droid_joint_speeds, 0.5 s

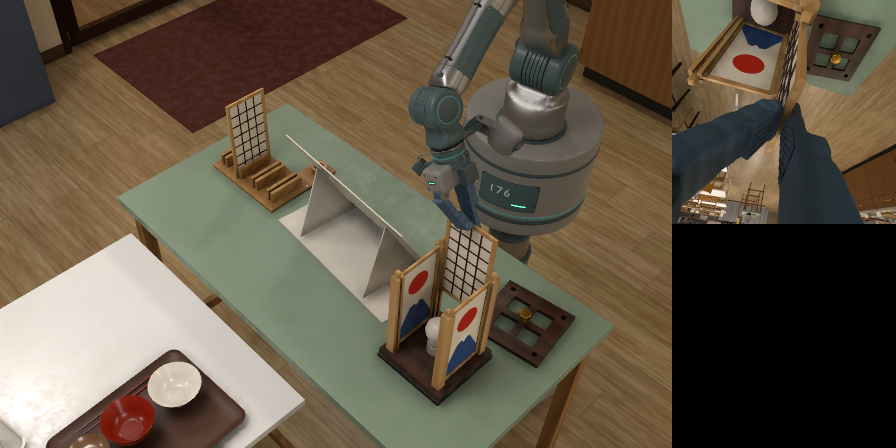R joints 11 20 105 32 56 -98, 562 7 367, 13 42 -90, -93 36 3, 4. Torso joints 282. Base. Camera 1639 244 1467, -63 -31 -71, -43 90 -1

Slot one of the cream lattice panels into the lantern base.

[0.00, 0.23, 0.15, 0.18, -0.31, -0.28, 1.00, 0.000, 0.000, 0.000, 0.000]
